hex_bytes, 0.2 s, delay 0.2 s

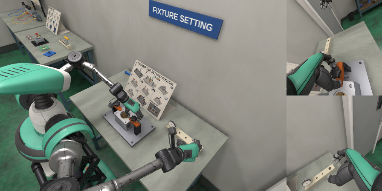R 202 675 412, 10 64 76, 99 -1 -12, 44, tips 15 17 124, 24 76 125, 7 77 125, -10 40 66, -21 39 59. L -61 811 660, 0 100 0, -94 0 35, 49, tips 15 -14 124, 24 -79 126, 6 -79 125, -10 -41 66, -21 -39 60. Base. Camera 963, 0 68 73, 100 0 0

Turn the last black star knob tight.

8008008008008008008928008008008008008008008008008008008008008008008027F77FF7FC80D3097C6800800800800800800800800800800800800800800800800800800
